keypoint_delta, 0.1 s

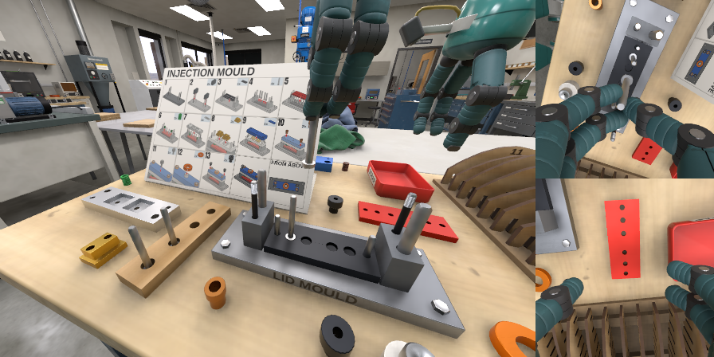R 245 54 256, 0 100 1, 38 -1 93, 70, tips 0 -44 145, 12 43 147, -12 43 147. L 51 10 180, -5 100 -3, 1 3 100, 0, tips 0 7 145, 12 -10 147, -12 -4 145. Base. Head 2 27. Camera 1070, 0 45 89, 100 0 0

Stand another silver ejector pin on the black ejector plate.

R500499500498501496502501504t500500500i500500500m500500500 L542504488502501497496501498t500493497i500509496m500501499 B500500500
